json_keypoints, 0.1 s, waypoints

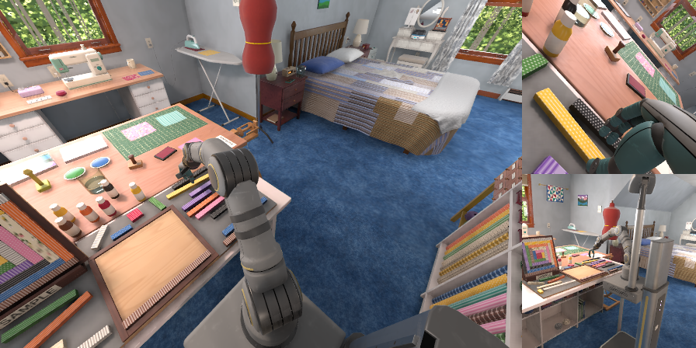R 620 -119 73, -3 -1 -100, 100 1 -3, 28, tips 13 19 105, 20 60 105, 5 60 106. Base. Camera -4 99 670, 49 -52 -70, -73 -69 0
{"arm": {"points": [623.2, -118.0, 193.1, 595.5, -119.2, 73.9, 643.9, -118.7, 72.5], "thumb": [13.1, 18.9, 104.9], "index": [20.2, 59.9, 105.5], "middle": [5.5, 59.9, 105.5]}, "base": [0.0, 0.0, 0.000]}

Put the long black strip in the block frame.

{"arm": {"points": [675.5, -166.9, 185.1, 649.1, -168.4, 65.6, 697.4, -167.8, 64.6], "thumb": [13.3, 18.9, 104.9], "index": [20.1, 59.6, 105.4], "middle": [5.5, 60.2, 105.5]}, "base": [-0.6, -0.3, 0.000]}
